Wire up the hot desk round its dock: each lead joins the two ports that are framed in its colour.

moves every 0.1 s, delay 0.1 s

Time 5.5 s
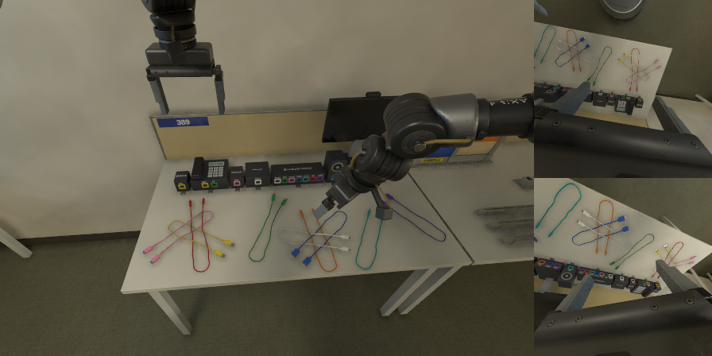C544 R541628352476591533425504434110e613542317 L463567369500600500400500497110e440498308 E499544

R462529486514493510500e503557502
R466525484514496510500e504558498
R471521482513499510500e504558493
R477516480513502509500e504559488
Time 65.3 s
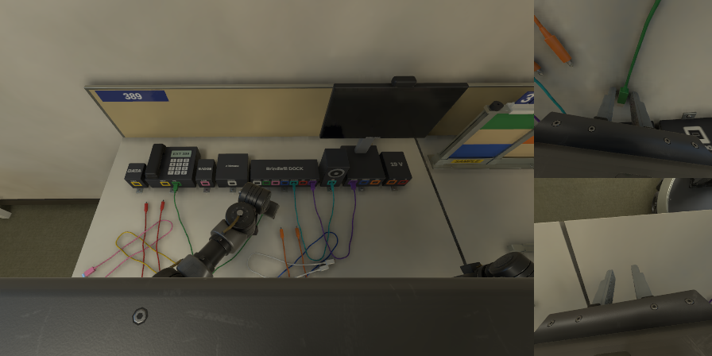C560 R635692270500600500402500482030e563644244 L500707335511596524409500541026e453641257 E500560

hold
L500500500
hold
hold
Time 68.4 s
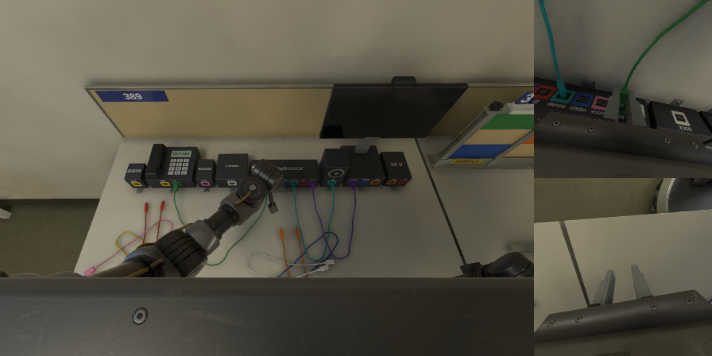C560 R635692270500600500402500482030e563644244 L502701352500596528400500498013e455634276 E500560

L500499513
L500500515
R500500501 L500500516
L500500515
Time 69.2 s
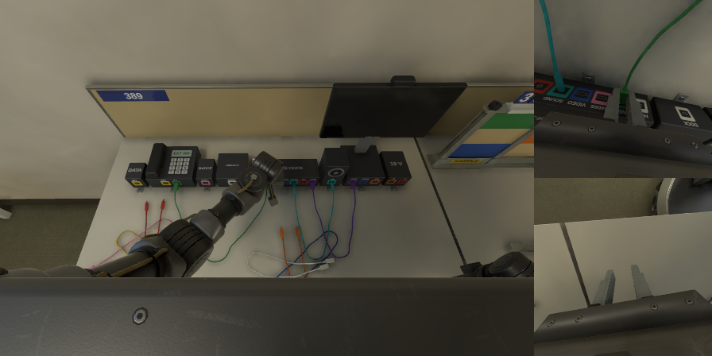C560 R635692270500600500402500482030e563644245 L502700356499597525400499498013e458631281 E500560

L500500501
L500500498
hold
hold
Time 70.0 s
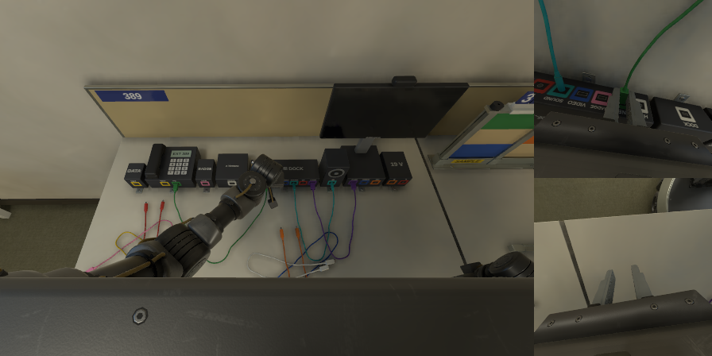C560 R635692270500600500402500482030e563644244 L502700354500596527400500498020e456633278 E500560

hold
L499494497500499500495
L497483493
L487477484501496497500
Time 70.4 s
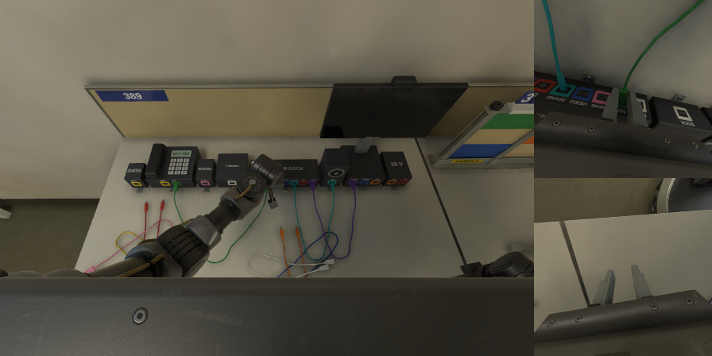C560 R635692270500600500402500482030e563644244 L501697353500596527400500498016e455634276 E500560

L471479473504492492500
L456486467505487489500
L446492469504482488500
L441496476500478489500
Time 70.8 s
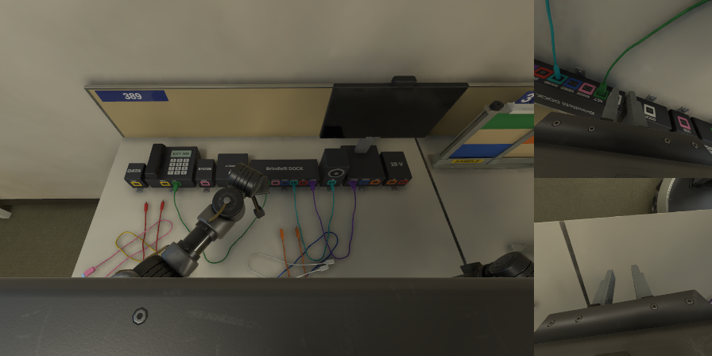C560 R635692270500600500402500482030e564644244 L486690341508594533403515481016e441642257 E500560

L440500483496475492500
L438501486493472495500
L438501487491471496500
L436501487490471496500
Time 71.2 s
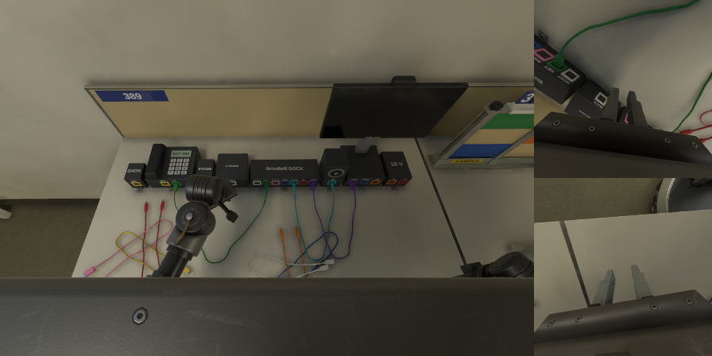C560 R635692270500600500402500482030e563644244 L460690334505596528419520445016e439644244 E500560

L437501486491471495500
L436501486491472497500
L437502486488473499500
L440507488486476501500
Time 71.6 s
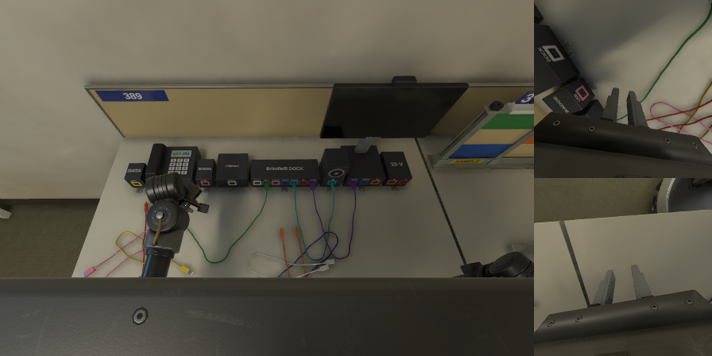C560 R635692270500600500402500482030e563644244 L435690328502599515448514416016e437644244 E500560

L446516489486480501500
L456520491489486501500
L470517493494492500500
L483511496498496500500
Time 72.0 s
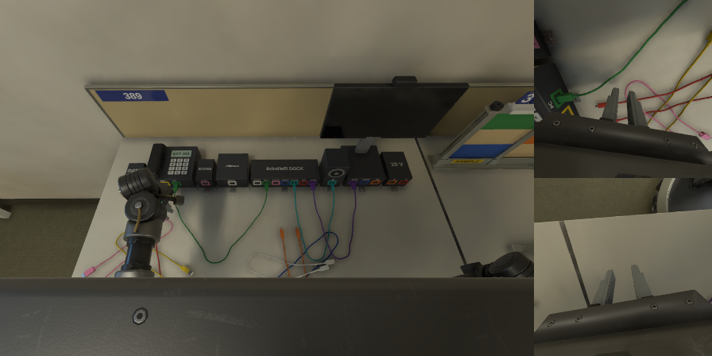C560 R635692270500600500402500482030e564644244 L417697324500600500467500406016e432643249 E500560

hold
hold
L500500500
hold
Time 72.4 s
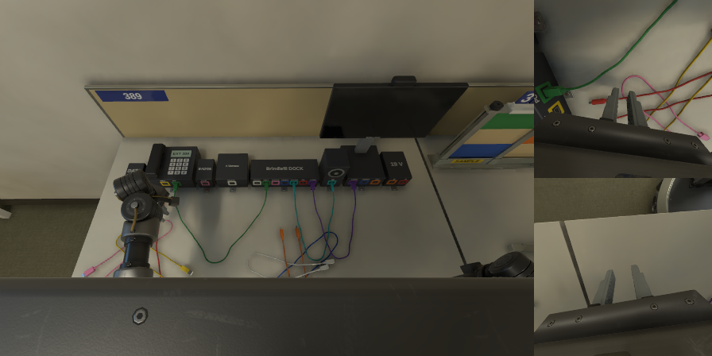C560 R635692270500600500402500482030e563644244 L415698324500600500468500405016e432643249 E500560

hold
hold
L502504499500505500500
L505514498501514500500
L505521497501516500500
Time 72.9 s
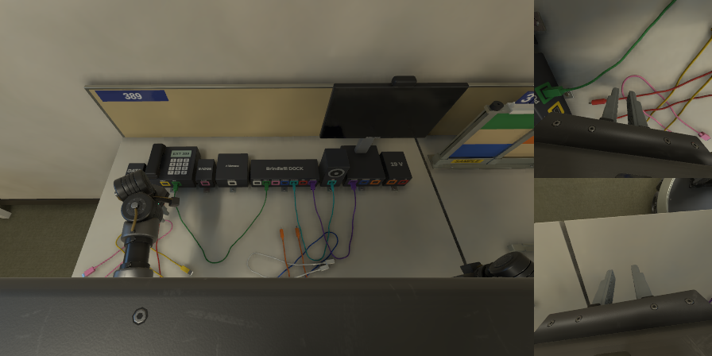C560 R635692270500600500402500482030e563644244 L415700324500600500463500407016e434643249 E500560

L503523497500510500500
L501517499
L500508500500501500500
L500502500500500500484
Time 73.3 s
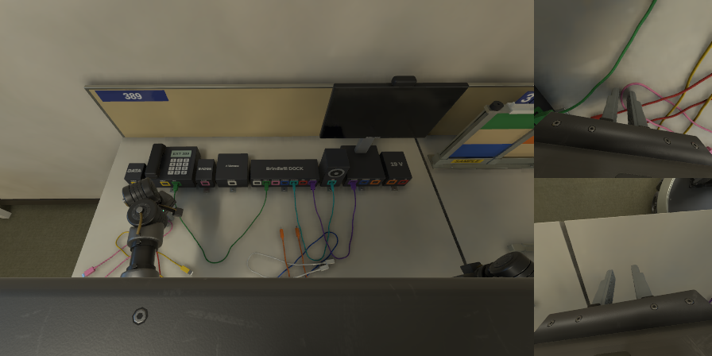C560 R635692270500600500402500482030e563644244 L416708323500600500452500412016e436643249 E500560

L500500500
hold
hold
hold
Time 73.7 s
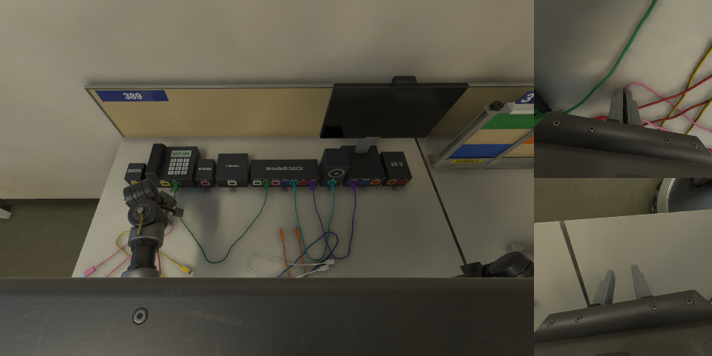C560 R635692270500600500402500482030e563644244 L416708323500600500452500412002e436643249 E500560

hold
hold
hold
L505488501
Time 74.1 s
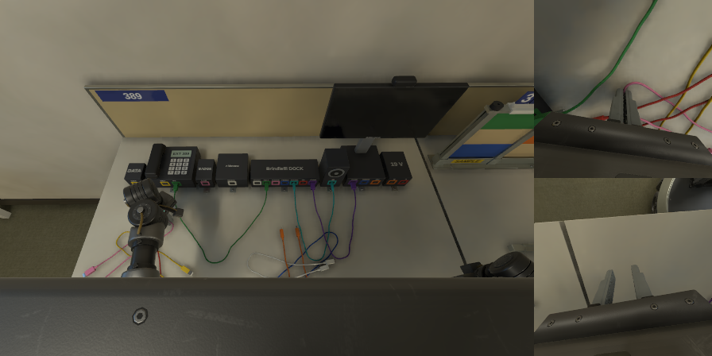C560 R635692270500600500402500482030e563644244 L416708323500600500452500412002e436643249 E500560

L509475502501500500500
L513465503504500500500
L516461504507500501500
L524457506511500501500
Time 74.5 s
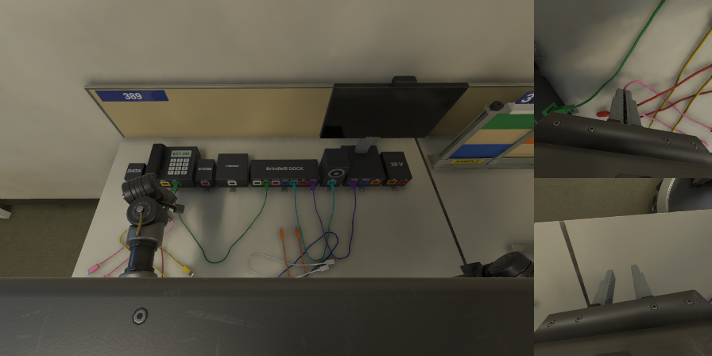C560 R635692270500600500402500482030e564644244 L421697324499600504452503412002e433644245 E500560

L529457507514501501500
L533456508516506501500
L535455509517512501500
L535454509517516501500
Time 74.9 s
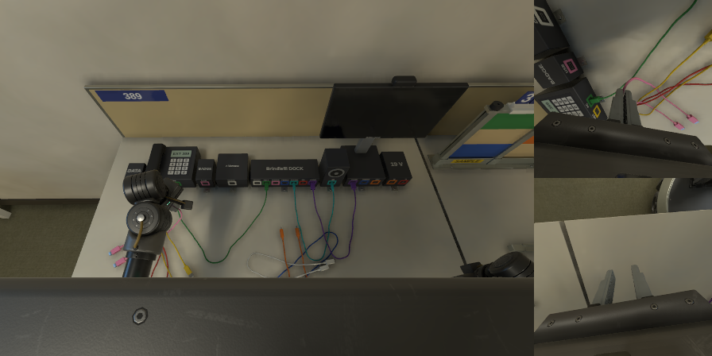C560 R635692270500600500402500482030e563644244 L433678327498597524447520418002e429644239 E500560

L535455509516518502500e501500493
L535455510516521503500e501500499
L535454510515522504500e502500505
L535454509513523505500e504500513
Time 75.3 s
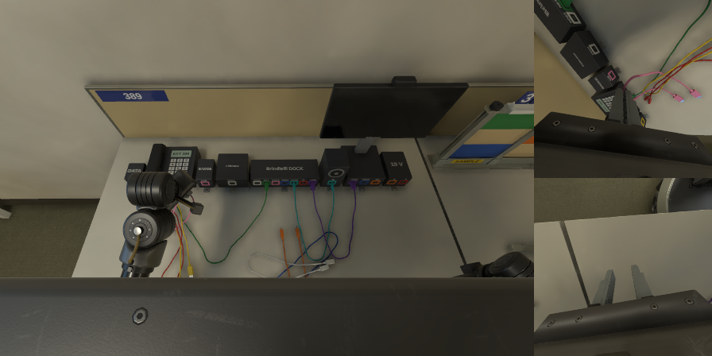C560 R635692270500600500402500482030e563644244 L447660331504589546426533442002e428644238 E500560

L535455509510524506500e509500521
L536457507509525507500e513499525
L536461503509525508500e514499522
L532484486506525509500
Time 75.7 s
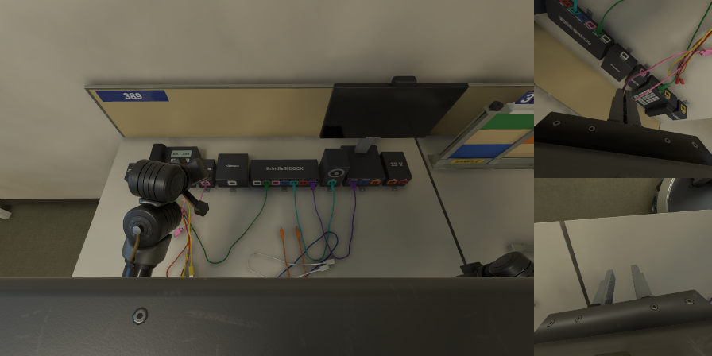C560 R635692270500600500402500482030e564644244 L462641334514582556408532476002e431643247 E500560

L526509468502526511500
L519528457499526512500
L513536455498526512500
L510540455497525511500
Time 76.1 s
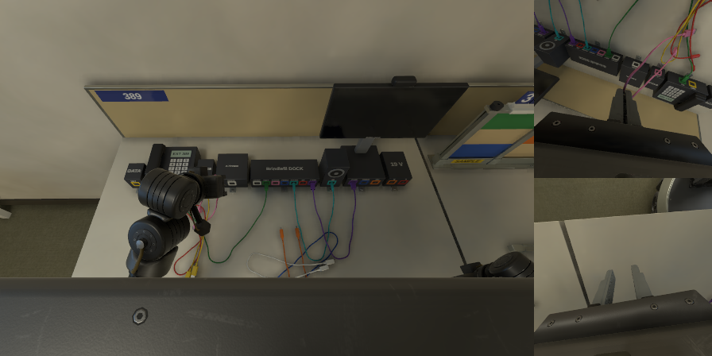C560 R635692270500600500402500482030e563644244 L472646321521583551402516513002e429644235 E500560

L511540456497525511500
L511540456494524511500
L511539456491523511500
L511539455490521511500
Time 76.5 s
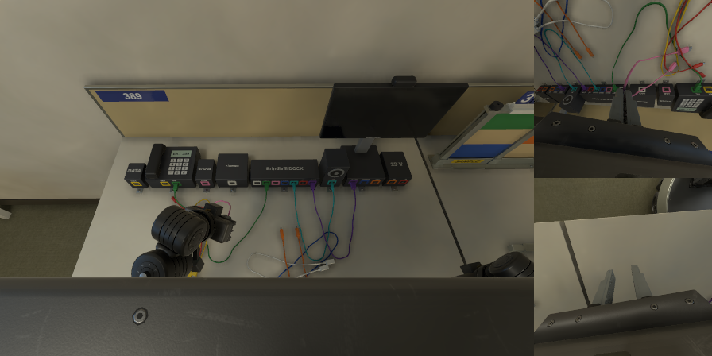C560 R635692270500600500402500482030e563644244 L477662303523590538411503546002e425642221 E500560

L511539456490519510500
L510539456488515509500
L511539456487511508500
L511538456488506509500
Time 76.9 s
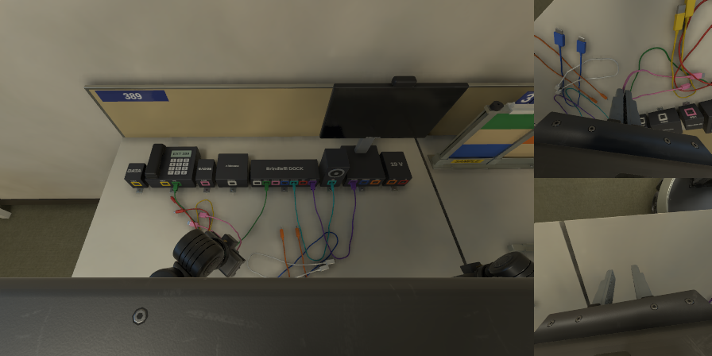C560 R635692270500600500402500482030e564644244 L481679284517597518425500566002e421641217 E500560

L511539458489502509500
L507536467490500509500
L506534475492499508500
L505530482495500506500
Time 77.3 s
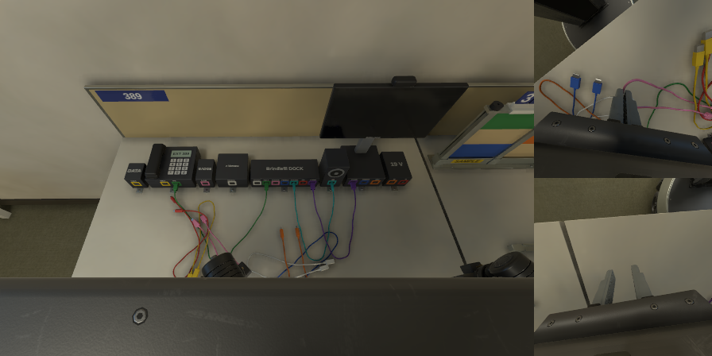C560 R635692270500600500402500482030e564644244 L485694269504600503427501569002e420641223 E500560

L504527488
L503523491
L501519493
L500511496
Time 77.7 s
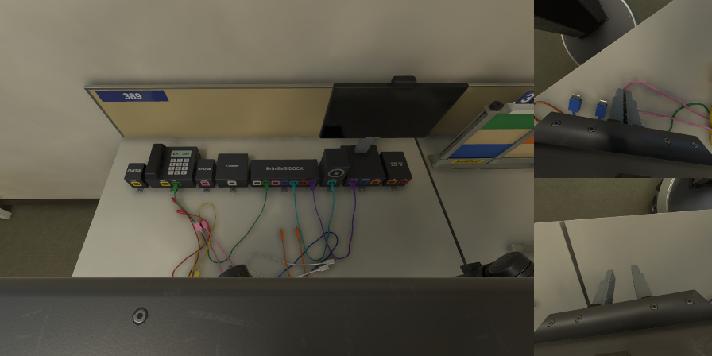C560 R635692270500600500402500482030e563644244 L487706264500600500427500569002e419642225 E500560

hold
hold
hold
L500500500500500500512
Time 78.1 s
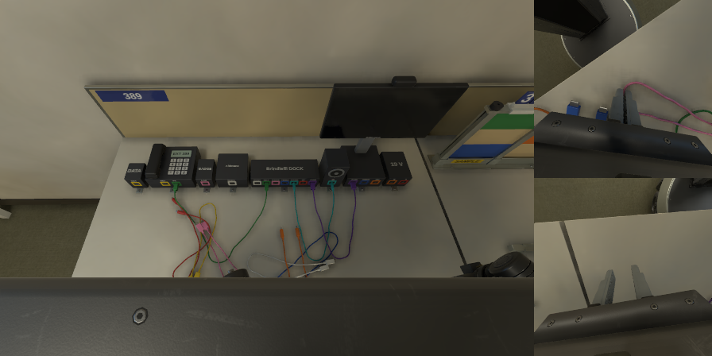C560 R635692270500600500402500482030e563644244 L487707263500600500427500569002e419642226 E500560

hold
hold
hold
L500491501500499500500
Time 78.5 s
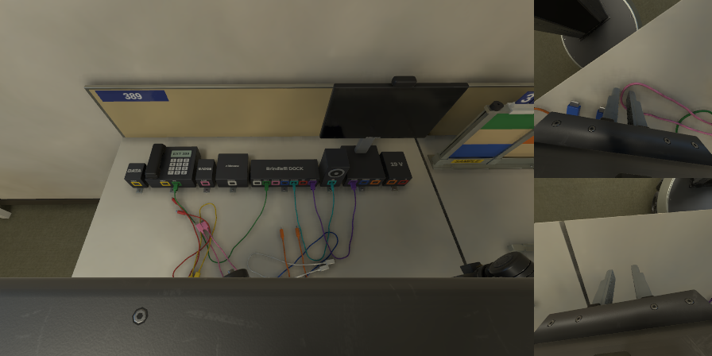C560 R635692270500600500402500482030e563644244 L487707263500600500427501569014e419642226 E500560

L500477501500498500500
L501467512500493500500
L501464531500485501500
L502475547500478501500
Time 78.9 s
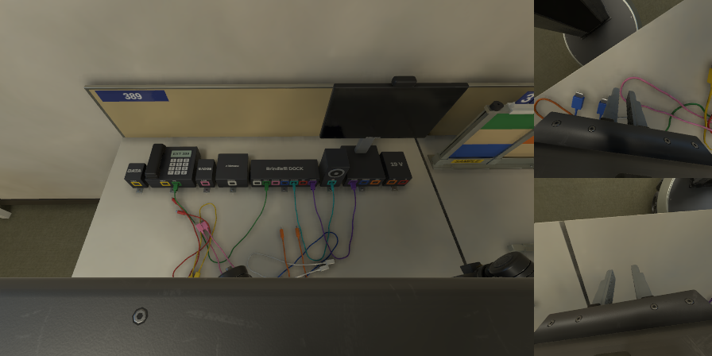C560 R635692270500600500402500482030e564644244 L487698267500600500423500563014e423642225 E500560

L503494556500476500500
L502509550500480500500
L501514537500487500500
L500512521501494501500
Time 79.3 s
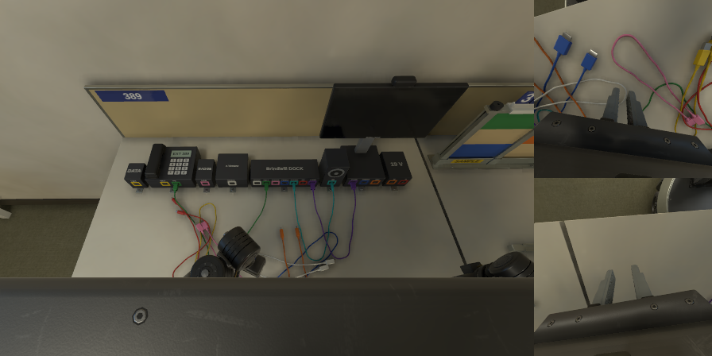C560 R635692270500600500402500482030e563644244 L487696287500600499407501537014e434644232 E500560

L500506508
hold
hold
L500500500
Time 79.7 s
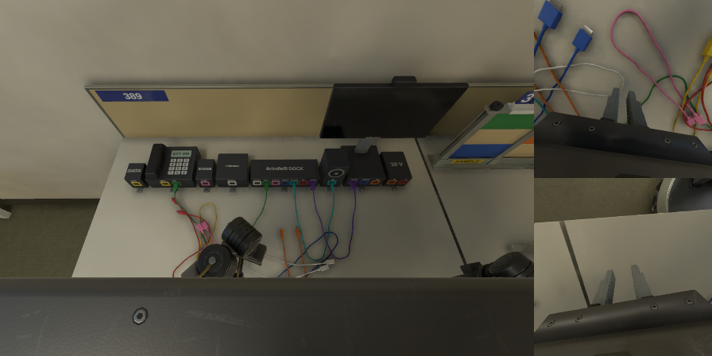C560 R635692270500600500402500482030e563644244 L488698291499600500406499534014e434644234 E500560

L500506500500500499500
L499517500
L499523499
L500522500
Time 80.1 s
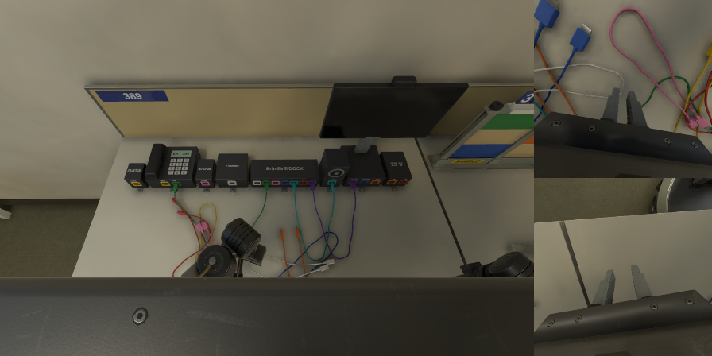C560 R635692270500600500402500482030e563644244 L487703291500600500406500534014e435644233 E500560

L500516500
hold
hold
hold
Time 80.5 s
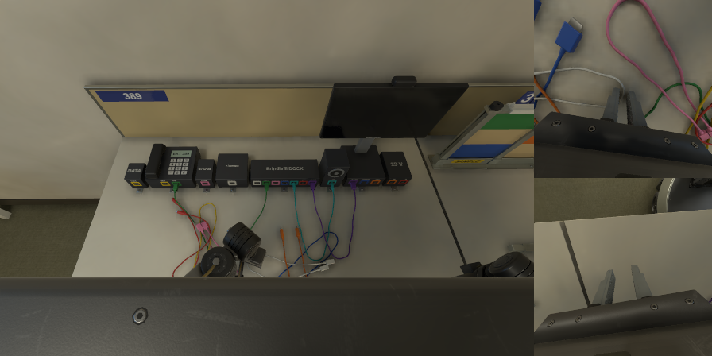C560 R635692270500600500402500482030e563644244 L487708291500600500406500534014e435644233 E500560

L500500500500500500486
L500500500
hold
hold
hold
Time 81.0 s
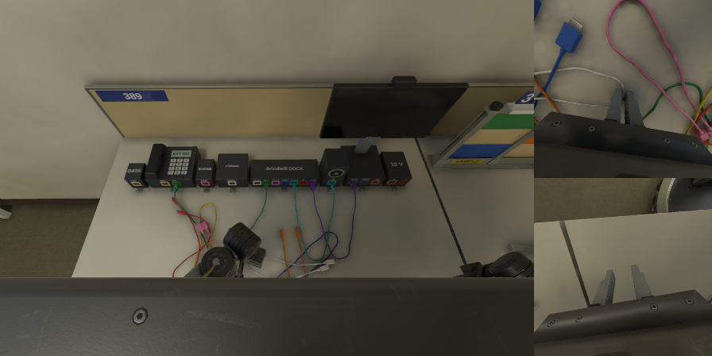C560 R635692270500600500402500482030e563644244 L487708291500600500406500534003e435644233 E500560

hold
hold
hold
L501488503
L503474506
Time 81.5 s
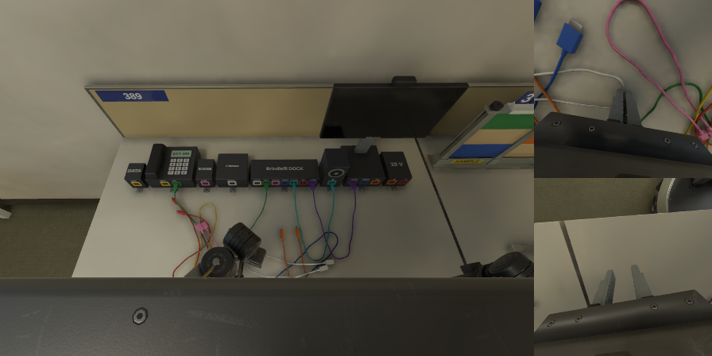C560 R635692270500600500402500482030e563644244 L487708291500600500406500534003e435644234 E500560

L505464509503500497500
L506460511506500495500
L507455514509500492500
L509451518512500489500
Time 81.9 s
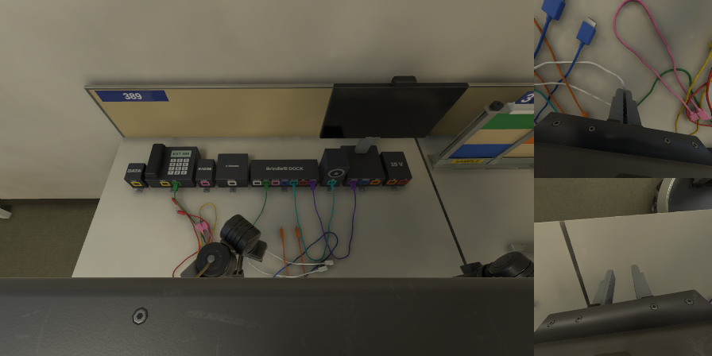C560 R635692270500600500402500482030e563644244 L489692295505600506406503535003e434644234 E500560

L510450520514499488500
L511448521514497487500
L511448521512489485500
L511448520509479482500
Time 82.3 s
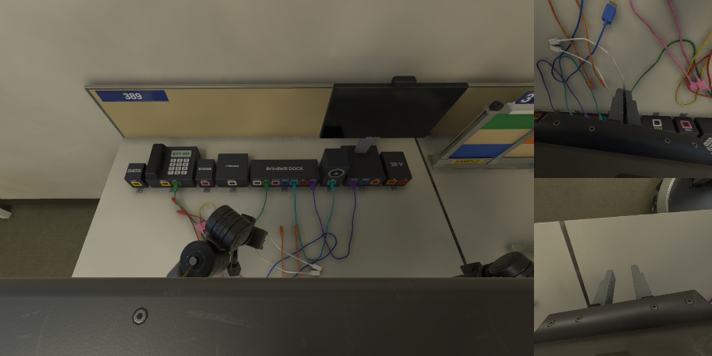C560 R635692270500600500402500482030e564644244 L494671303522594525407513533003e435644233 E500560

L511448521505472480500
L511449521500469480500
L511449521496468479500
L511448521494467478500
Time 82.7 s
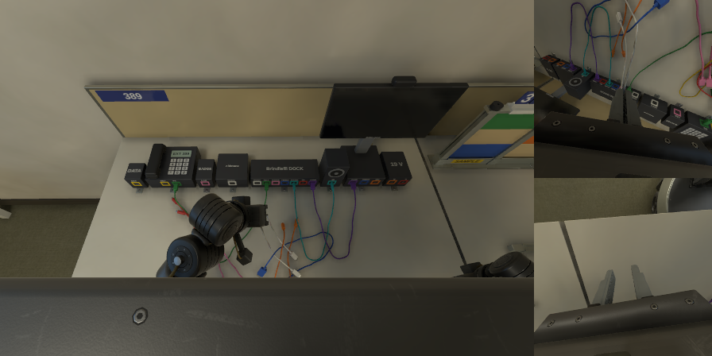C560 R635692270500600500402500482030e564644244 L498649312533585541408539495003e436644242 E500560

L512448521494468477500
L511448521494470478500
L510450519495476480500
L509453518497481483500e524491533
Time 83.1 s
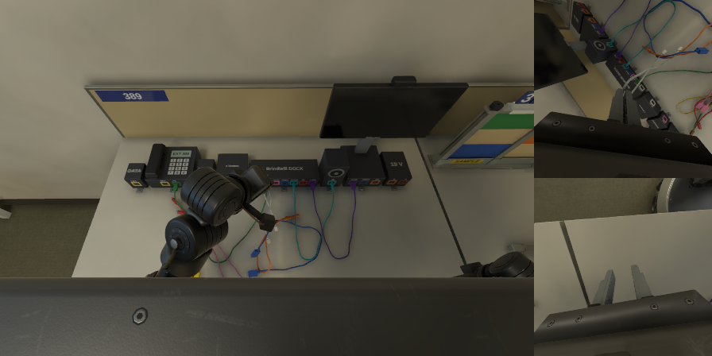C560 R635692270500600500402500482030e563644244 L503627320539577550436562455003e447642255 E500560

L508463515500488488500e517491527
L506474511501495494500e512493520
L502487505501499498500
L500495501
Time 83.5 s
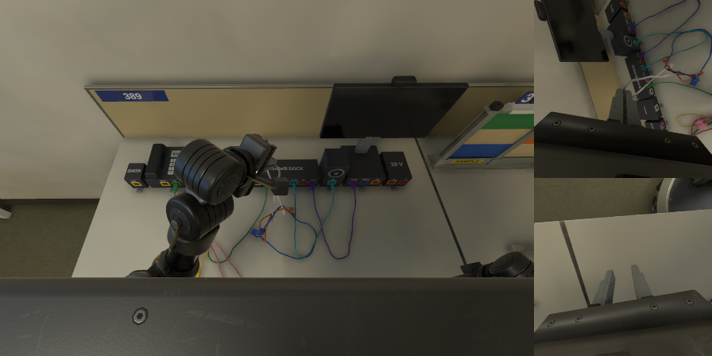C560 R635692270500600500402500482030e563644244 L505613326542572555453570446003e453639264 E500560

hold
L500500500
hold
hold
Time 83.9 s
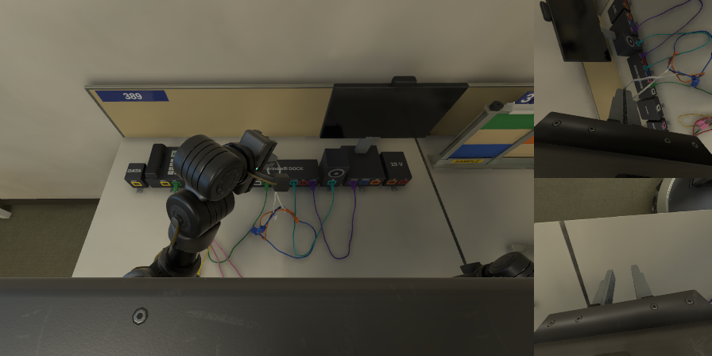C560 R635692270500600500402500482030e564644244 L506613326542571556453570447003e453639264 E500560

hold
hold
hold
hold
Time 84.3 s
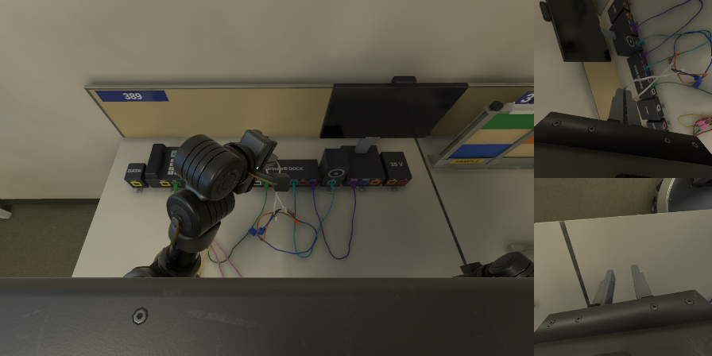C560 R635692270500600500402500482030e563644244 L506613326542571556453570447003e453639264 E500560

hold
hold
hold
L500502499499498498500
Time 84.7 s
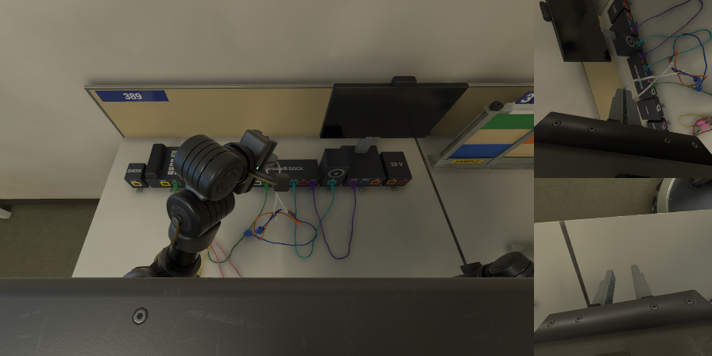C560 R635692270500600500402500482030e563644244 L506613326542571556453570447003e453639264 E500560

L503512494492489492500
L505518491484479484500
L505497501484474479500
L504475511487472477500e506492524
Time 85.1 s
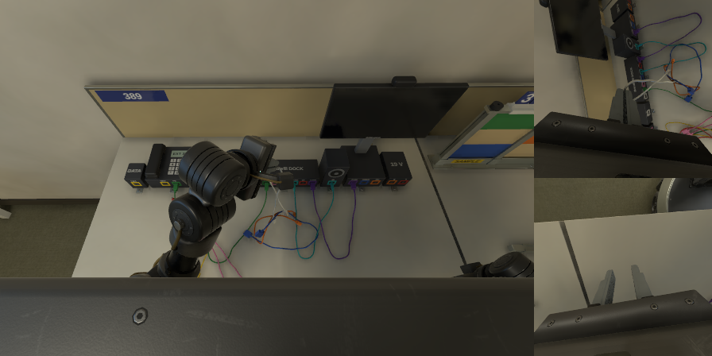C560 R635692270500600500402500482030e564644244 L507618324543573554476566429003e454640260 E500560

L506493501484472478500e495497513
L507523485479474480500
L506508491481473478500
L504479506486473477500e505493520
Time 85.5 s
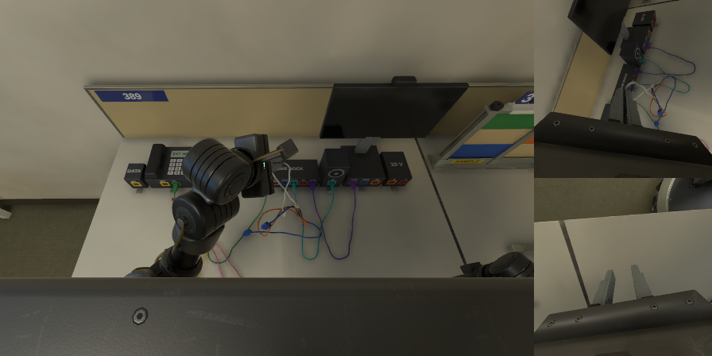C560 R635692270500600500402500482030e563644244 L509618322543573553525546415003e453640260 E500560

L505493500487478483500e496497513
L506522486486485489500e489506487
L505511491492492493500e498504489
L502482505500497495500
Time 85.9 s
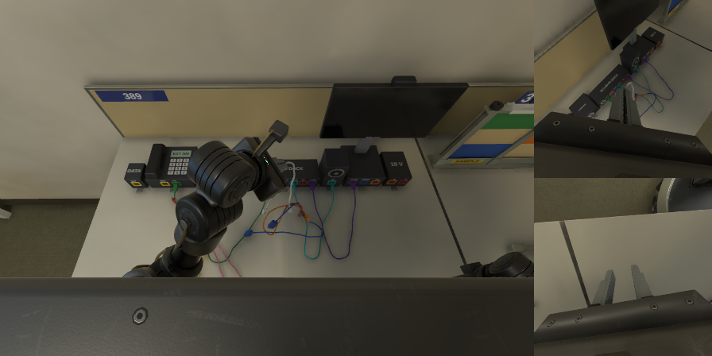C560 R635692270500600500402500482030e563644244 L511618321544573552557522421003e451640261 E500560

L501477510503499498500
L501491506
hold
hold
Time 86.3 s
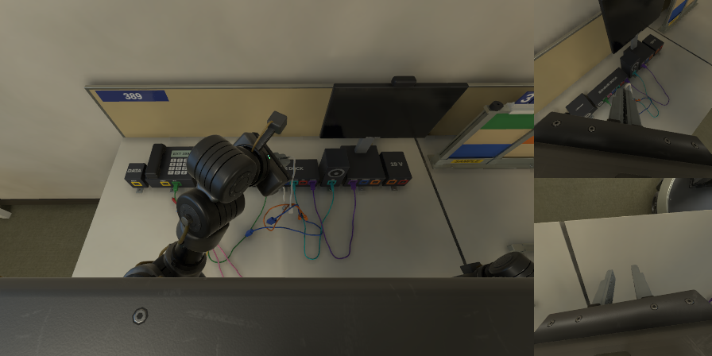C560 R635692270500600500402500482030e563644244 L512612324545571554559522422003e454638266 E500560

hold
hold
hold
L500500500
